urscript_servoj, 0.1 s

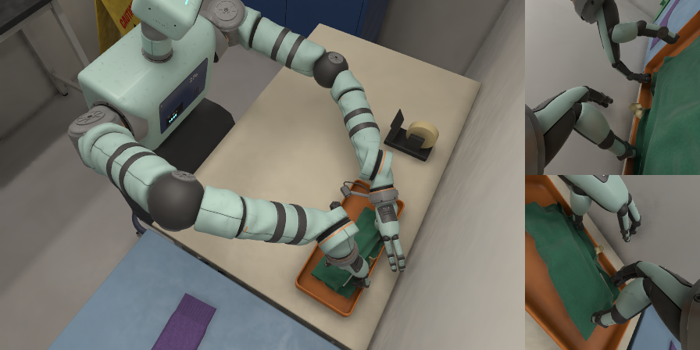R joints 124 43 -124 72 125 -52 55, 665 -146 46, -24 -6 -97, 96 9 -25, 59, tips 13 3 104, 18 75 105, 3 75 105. L joints 91 29 -71 59 80 -22 1, 737 -52 55, 44 -26 -86, -49 73 -47, 81, tips 12 7 103, 18 -87 105, 3 -90 105. Torso joints 150. Base. Camera 654 -457 883, -28 44 -85, 85 52 -1
servoj([2.1586, 0.7520, -2.1600, 1.2622, 2.1769, -0.9160, 0.9569]) # right
rq_move(67) # right
set_thumb([0.013, 0.003, 0.104]) # right
set_index([0.018, 0.075, 0.105]) # right
set_middle([0.003, 0.075, 0.105]) # right
servoj([1.5919, 0.5112, -1.2344, 1.0249, 1.4020, -0.3778, 0.0136]) # left
rq_move(0) # left
set_thumb([0.012, 0.007, 0.103]) # left
set_index([0.018, -0.087, 0.105]) # left
set_middle([0.003, -0.090, 0.105]) # left
set_torso([0.150])
set_base([0.000, 0.000, 0.0000])

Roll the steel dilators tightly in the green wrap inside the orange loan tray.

servoj([2.1482, 0.7421, -2.1641, 1.2638, 2.1606, -0.8989, 0.9686]) # right
set_middle([0.003, 0.076, 0.105]) # right
servoj([1.5864, 0.4952, -1.2359, 1.0232, 1.3577, -0.3715, 0.0476]) # left
set_thumb([0.011, 0.006, 0.103]) # left
set_index([0.019, -0.089, 0.105]) # left
set_base([0.000, 0.000, -0.0001])
